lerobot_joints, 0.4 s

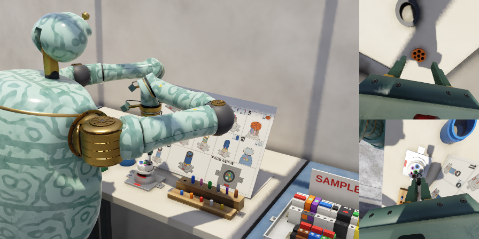R joints 101 21 -88 115 -123 112 -77, 393 -37 119, -2 1 -100, 72 70 0, 10. L joints 94 26 -82 57 119 -112 14, 638 236 76, 0 1 -100, 80 61 1, 65. Torso joints 278. Base. Camera -456 -1060 748, 64 67 -37, 73 -69 2
{"right_j1.pos": 101.2, "right_j2.pos": 21.4, "right_j3.pos": -87.6, "right_j4.pos": 114.5, "right_j5.pos": -123.2, "right_j6.pos": 111.6, "right_j7.pos": -77.3, "right_grip.pos": 9, "left_j1.pos": 93.9, "left_j2.pos": 26.0, "left_j3.pos": -81.7, "left_j4.pos": 56.6, "left_j5.pos": 118.6, "left_j6.pos": -112.4, "left_j7.pos": 14.2, "left_grip.pos": 59, "t1.pos": 278.4, "forward.pos": 0.0, "left.pos": 0.0, "turn_left.pos": 0.0}

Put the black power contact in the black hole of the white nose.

{"right_j1.pos": 99.1, "right_j2.pos": 21.3, "right_j3.pos": -89.3, "right_j4.pos": 114.6, "right_j5.pos": -125.1, "right_j6.pos": 109.6, "right_j7.pos": -76.2, "right_grip.pos": 7, "left_j1.pos": 93.9, "left_j2.pos": 26.1, "left_j3.pos": -81.7, "left_j4.pos": 56.7, "left_j5.pos": 118.6, "left_j6.pos": -112.4, "left_j7.pos": 14.2, "left_grip.pos": 59, "t1.pos": 278.4, "forward.pos": 0.0, "left.pos": 0.2, "turn_left.pos": 0.0}
